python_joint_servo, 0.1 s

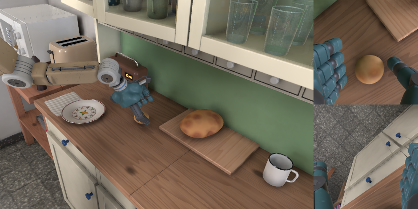R joints 51 12 49 14 -97 -84, 662 -241 107, 0 0 -100, 0 100 0, 156, tips 0 -96 181, 43 93 184, 14 93 184, -14 93 184, -43 93 184. L joints 5 34 93 15 -69 104, 542 516 57, 47 28 -84, 21 -96 -21, 88, tips 0 58 180, 43 -55 184, 14 -55 184, -14 -55 184, -43 -55 184. Torso joints 673. Camera 584 -384 676, 2 84 -55, 100 0 3
right.servo_j([0.882, 0.212, 0.847, 0.244, -1.701, -1.467])
right.gripper.move(0.156)
right.move_thumb(0.000, -0.096, 0.181)
right.move_index(0.043, 0.093, 0.184)
right.move_middle(0.014, 0.093, 0.184)
right.move_ring(-0.014, 0.093, 0.184)
right.move_little(-0.043, 0.093, 0.184)
left.servo_j([0.088, 0.596, 1.624, 0.260, -1.212, 1.823])
left.gripper.move(0.088)
left.move_thumb(0.000, 0.058, 0.180)
left.move_index(0.043, -0.055, 0.184)
left.move_middle(0.014, -0.055, 0.184)
left.move_ring(-0.014, -0.055, 0.184)
left.move_little(-0.043, -0.055, 0.184)
torso.move(0.673)

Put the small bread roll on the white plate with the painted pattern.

left.servo_j([0.085, 0.580, 1.603, 0.246, -1.189, 1.818])
left.gripper.move(0.079)
left.move_thumb(0.000, 0.053, 0.180)
left.move_index(0.043, -0.050, 0.184)
left.move_middle(0.014, -0.050, 0.184)
left.move_ring(-0.014, -0.050, 0.184)
left.move_little(-0.043, -0.050, 0.184)
